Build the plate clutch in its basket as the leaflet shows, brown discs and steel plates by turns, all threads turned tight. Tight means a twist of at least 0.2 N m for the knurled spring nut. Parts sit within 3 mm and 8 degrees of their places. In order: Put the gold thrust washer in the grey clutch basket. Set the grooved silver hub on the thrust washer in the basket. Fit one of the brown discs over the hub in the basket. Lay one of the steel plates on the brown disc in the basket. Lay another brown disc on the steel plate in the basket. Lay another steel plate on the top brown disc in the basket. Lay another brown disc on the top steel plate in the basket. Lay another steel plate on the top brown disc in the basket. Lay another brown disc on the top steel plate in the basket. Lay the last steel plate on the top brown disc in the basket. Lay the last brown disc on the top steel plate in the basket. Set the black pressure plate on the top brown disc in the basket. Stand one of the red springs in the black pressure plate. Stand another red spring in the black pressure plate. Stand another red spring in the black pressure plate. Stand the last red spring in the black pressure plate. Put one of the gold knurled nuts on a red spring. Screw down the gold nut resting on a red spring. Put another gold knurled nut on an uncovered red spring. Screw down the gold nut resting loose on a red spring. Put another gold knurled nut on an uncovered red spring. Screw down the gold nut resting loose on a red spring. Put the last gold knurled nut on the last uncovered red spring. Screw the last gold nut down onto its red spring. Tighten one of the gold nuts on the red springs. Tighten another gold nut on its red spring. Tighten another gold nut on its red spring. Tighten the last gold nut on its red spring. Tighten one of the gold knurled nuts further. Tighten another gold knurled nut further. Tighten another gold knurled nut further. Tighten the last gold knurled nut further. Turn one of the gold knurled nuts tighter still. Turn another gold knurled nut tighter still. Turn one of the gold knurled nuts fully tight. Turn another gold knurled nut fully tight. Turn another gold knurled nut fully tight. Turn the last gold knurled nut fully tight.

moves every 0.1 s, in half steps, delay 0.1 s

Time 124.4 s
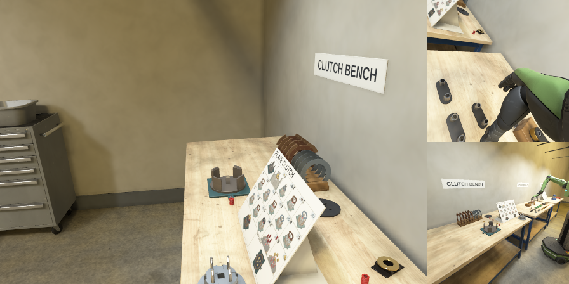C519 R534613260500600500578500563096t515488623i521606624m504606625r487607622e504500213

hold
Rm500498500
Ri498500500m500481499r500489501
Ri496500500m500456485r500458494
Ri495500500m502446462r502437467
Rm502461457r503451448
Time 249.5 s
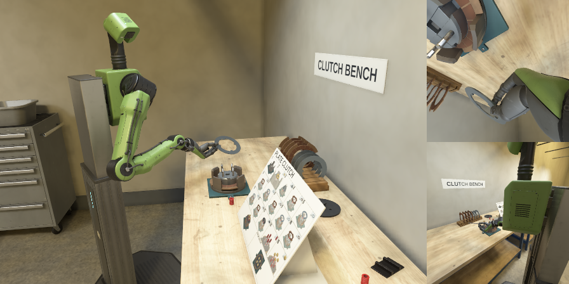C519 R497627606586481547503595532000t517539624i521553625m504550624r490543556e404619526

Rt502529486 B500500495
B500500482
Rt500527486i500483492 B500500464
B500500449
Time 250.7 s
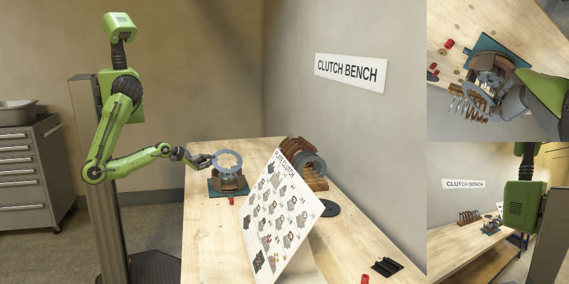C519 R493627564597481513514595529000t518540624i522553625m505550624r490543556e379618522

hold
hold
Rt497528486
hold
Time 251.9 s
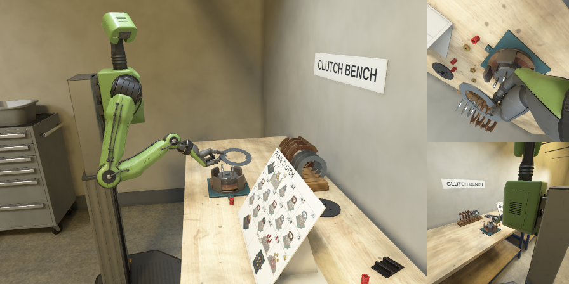C519 R504621561598488516511599505000t517539624i523553625m505550624r490543556e392624523

R534486491483500500500
R518492493
R507494496497502500500m499492496
hold
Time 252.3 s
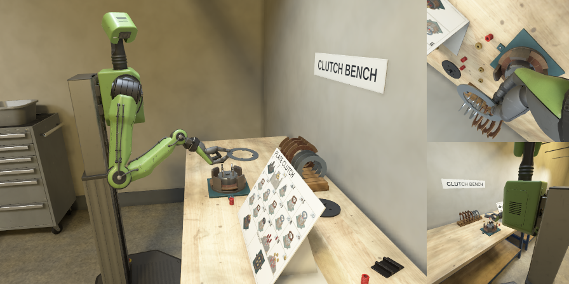C519 R510619560598491517510599495000t516540624i523553625m507551625r490543556e401626525

hold
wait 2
R501498499
R501500499
R501500499
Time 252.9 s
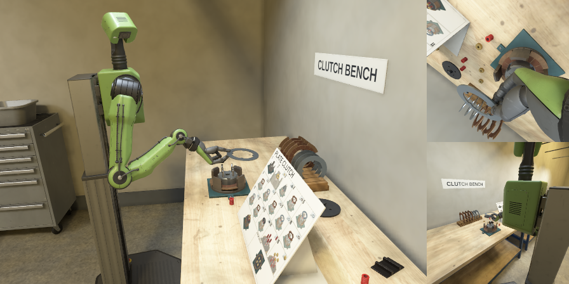C519 R510619560598491517510599495000t516540624i523553625m507552625r490543556e402626525

hold
hold
B500500505
B500500517
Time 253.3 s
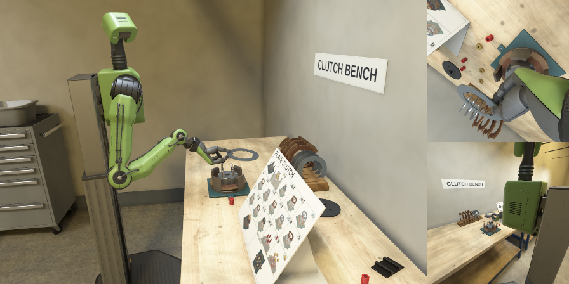C519 R510619559598491517510599495000t516540624i523553625m507552625r490543556e402626525

B500500532
R503498503 B500500537
B500500527
R500498500t495527486
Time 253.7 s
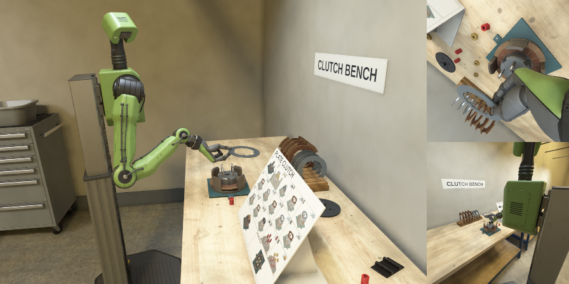C519 R512619569597491524510599496000t516540624i523553625m507552625r490543556e407626526

R499498496
hold
hold
hold
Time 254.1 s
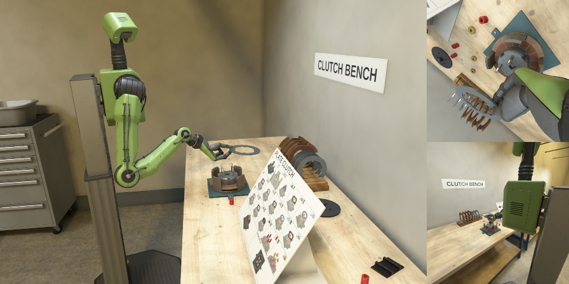C519 R513619571596491526510599496000t515540624i523552625m507552625r490543556e409626527

hold
hold
R482504494502496499500
R464512489503492497500
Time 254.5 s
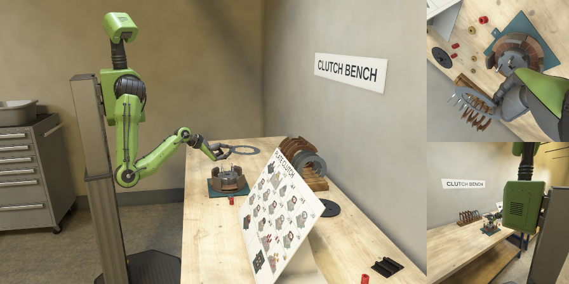C519 R513619571596491526510599496000t514540623i523552625m507552625r490543556e408626527

R444522485503488497500
R437526483504484499500
R437532483505482503500
R446534486504482507500
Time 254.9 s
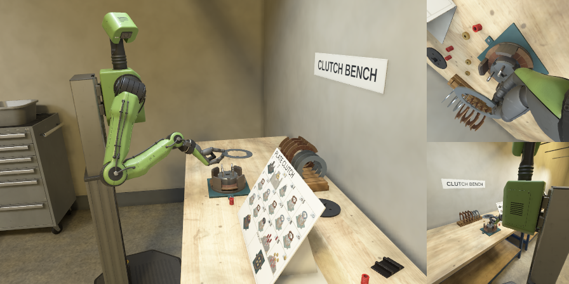C519 R503624569594490533511599499000t514540623i523552625m507552625r490543556e399617512

R458530491504488507500t498527487i497486494m498490495
R470520497502492506500
R485510498
R494504500500498500500
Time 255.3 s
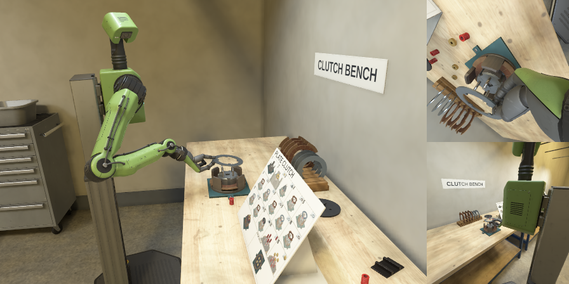C519 R493630567591493541506600503000t513540623i521553625m506552625r490543556e394605500

hold
hold
hold
hold
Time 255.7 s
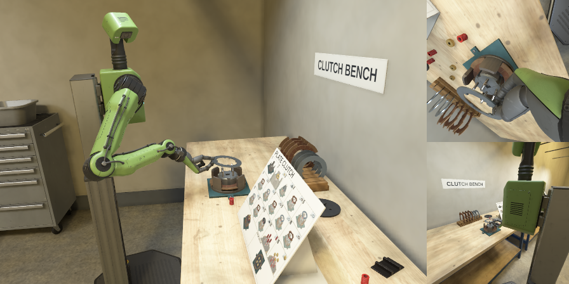C519 R492630566590494542505600503000t513540624i521553625m506552625r490543556e394604499

hold
Rt499527487i499485492m499489494
hold
hold
hold
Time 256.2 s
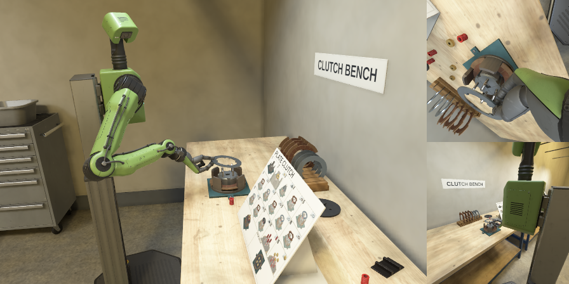C519 R492630566590494542505600503000t513540624i520553624m505552624r490543556e394604499

R504498502499504498500
R510496502496508498500
R511494504494508500500
R508494503494506500500
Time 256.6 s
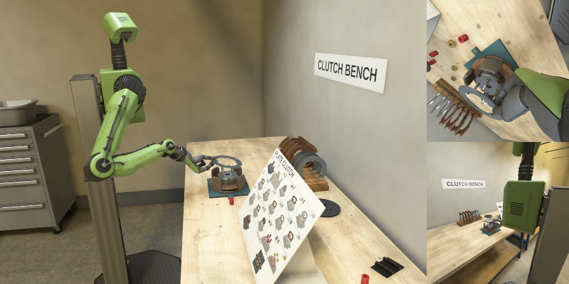C519 R493630566591494540505600502000t513540624i520553624m505552624r490543556e394607502

R504496502497504500500
R501498502
hold
hold
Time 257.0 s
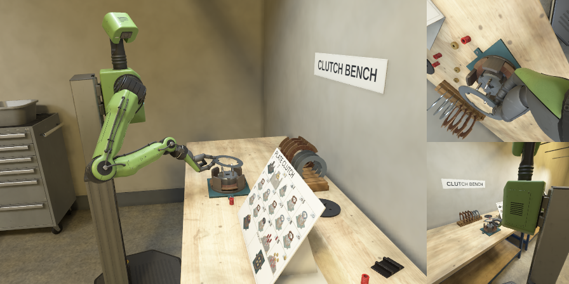C519 R494629567593496537505600499000t513540624i520553624m505552624r490543556e393610505

hold
hold
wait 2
R506492500502496496500
R513486499503490492500
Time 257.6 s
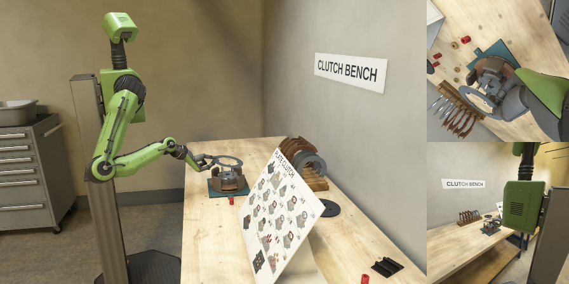C519 R494629567593496537505600499000t513540624i520553624m505552624r490543556e393610505

R518480500505486490500
R521476500508484491500
R520478504506486492500e544462459
R512486505503490495500
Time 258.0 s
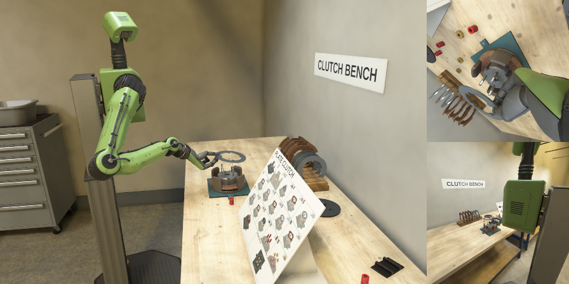C519 R498625567588488546511599504000t513540624i520553624m505552624r490543556e401602496

R507492505
R503494503500498497500
hold
hold
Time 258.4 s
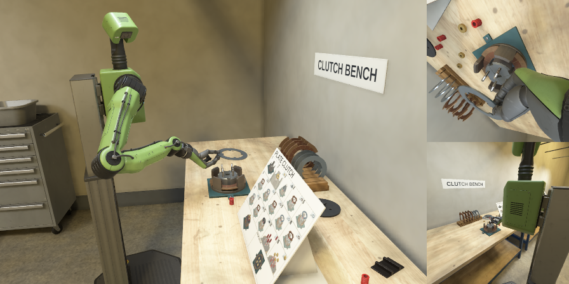C519 R499623567586486549512599505000t513540624i520553624m505552624r490543556e406598492

hold
hold
R500494500
R498480501
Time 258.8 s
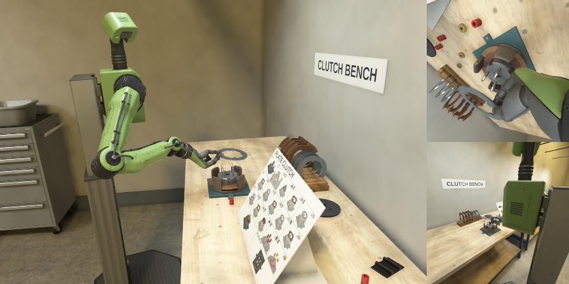C519 R499623567586486549513599505000t513540624i520553624m505552624r490543556e406598492

R498464501e502468499
R498454501e507458496
R501452502e506454498
R500458500e497460503
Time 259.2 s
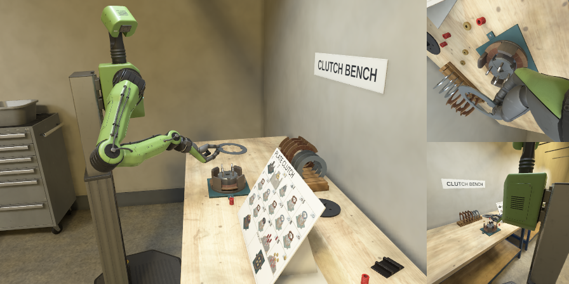C519 R499616568586487549512599505000t513540624i520553624m505552624r490543556e406592492

R500472500e495474504
hold
hold
hold
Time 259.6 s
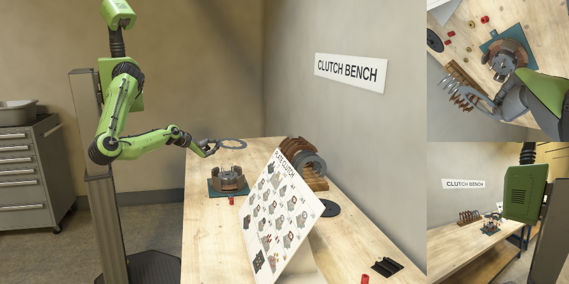C519 R499611567586487549512599505000t513540624i520553624m505552624r490543556e405586492

hold
hold
R492518499500506500500
R486542499498512501500
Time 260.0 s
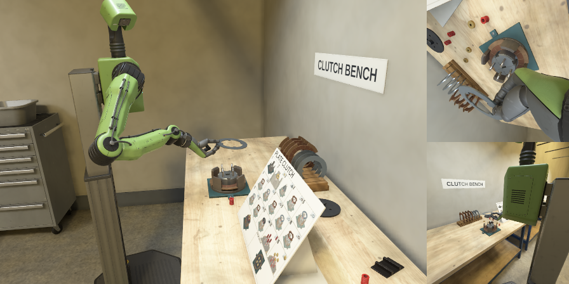C519 R499611567586487549512599505000t513540624i520553624m505552624r490543556e406586492

R479564497495516504500
R477570498492514507500
R483560499494512508500
R489544499498508507500
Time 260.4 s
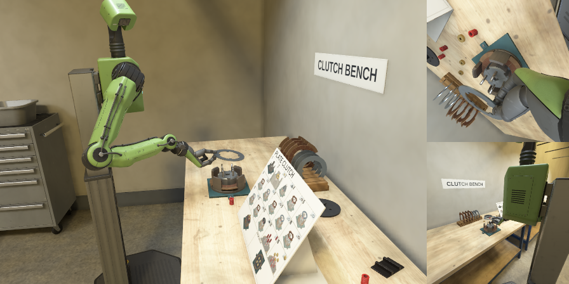C519 R495625566591492540509600501000t513540624i520553624m505552624r490543556e392597506

R496524498
hold
Rt498527487
hold
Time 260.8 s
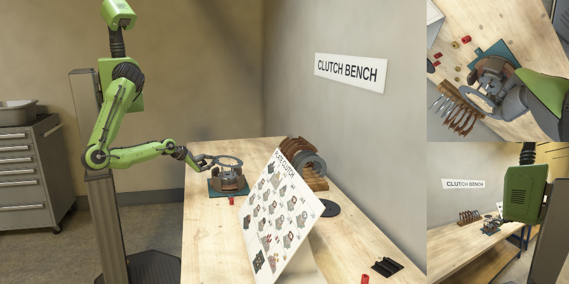C519 R494629566592494538506600500000t513540624i520553624m505552624r490543556e388600511

R500498503
hold
R500510503
R497530503500500497500
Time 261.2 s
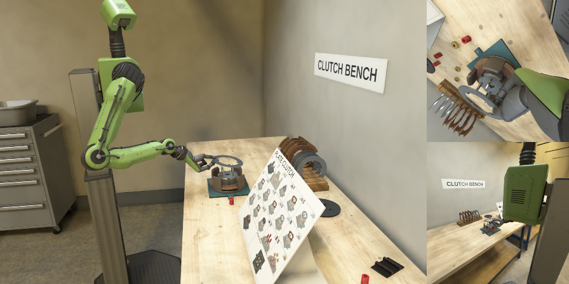C519 R494629566592494538506600500000t512539624i520553624m505552624r490543556e387600511

R495546504500498494500
R495550504500500494500
R498546504
R500538503
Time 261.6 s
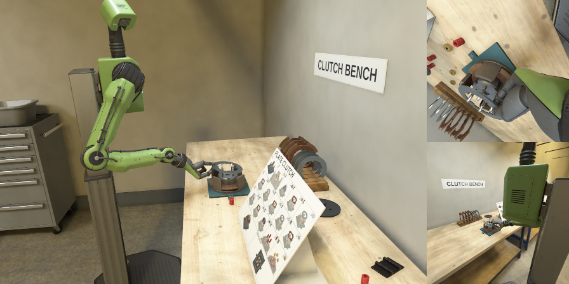C519 R493638567592492538509600501000t512539624i520553624m505552624r490543556e384602517

R501530502499500498500
R500524500499500498500
R500520500
R498516501
